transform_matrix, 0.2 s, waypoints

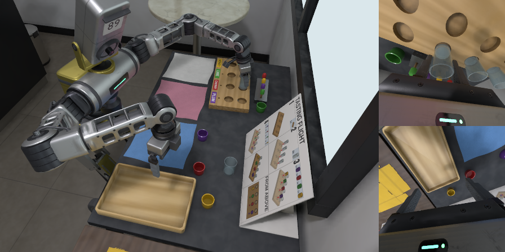R 430 -213 995, 0 0 -100, 0 100 0, 110. L 497 463 854, 21 13 -97, -47 88 2, 47. Base. Camera 697 -627 1665, -28 62 -73, 90 43 1
right matrix: -1.000 0.000 0.001 0.430 0.000 1.000 0.000 -0.213 -0.001 0.000 -1.000 0.995; gripper: 0.110
left matrix: -0.859 -0.468 0.208 0.497 -0.449 0.884 0.131 0.463 -0.245 0.019 -0.969 0.854; gripper: 0.047
base: 0.000 0.000 0.000

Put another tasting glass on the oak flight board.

left matrix: -0.859 -0.468 0.208 0.496 -0.450 0.884 0.131 0.464 -0.246 0.019 -0.969 0.852; gripper: 0.044
